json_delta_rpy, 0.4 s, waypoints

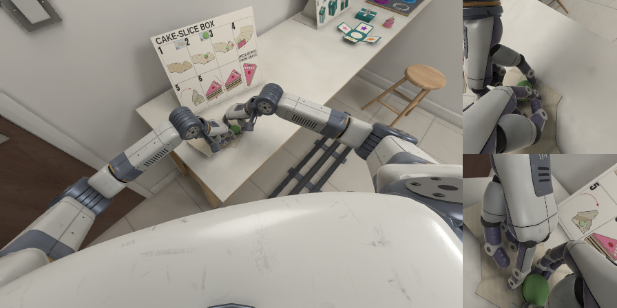R 516 -127 820, 0 0 -100, 65 76 0, 36, tips 15 20 124, 24 71 126, 7 71 125, -10 43 56, -22 41 51. L 464 -52 813, -3 4 -100, -50 86 5, 0, tips 33 -78 95, 29 -110 122, 5 -40 64, -10 -37 59, -22 -37 55. Base. Head -14 62. Camera 111 -15 1393, 46 -11 -88, -24 -97 0

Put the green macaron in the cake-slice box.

{"right": {"position": {"x": 0.9, "y": -0.3, "z": -0.6}, "rotation": {"roll": 0.0, "pitch": 0.1, "yaw": 0.0}, "grip": 0.45, "thumb": {"thumb_x": -0.1, "thumb_y": -4.5, "thumb_z": 0.2}, "index": {"index_x": 0.4, "index_y": 4.2, "index_z": 0.1}, "middle": {"middle_x": 0.1, "middle_y": 3.8, "middle_z": 0.4}, "ring": {"ring_x": -0.2, "ring_y": 0.4, "ring_z": -0.3}, "little": {"little_x": 0.5, "little_y": -0.1, "little_z": 0.0}}, "left": {"position": {"x": -0.5, "y": 2.9, "z": -7.1}, "rotation": {"roll": 1.7, "pitch": 0.8, "yaw": 0.1}, "thumb": {"thumb_x": 0.2, "thumb_y": -0.1, "thumb_z": 0.6}, "index": {"index_x": -1.1, "index_y": 7.2, "index_z": 1.6}, "middle": {"middle_x": -0.1, "middle_y": -0.2, "middle_z": 0.6}, "ring": {"ring_x": 0.0, "ring_y": -0.1, "ring_z": -0.1}, "little": {"little_x": 0.0, "little_y": -0.5, "little_z": 0.2}}, "base": {"forward": -0.1, "left": 0.2, "turn_left": 0.0}}
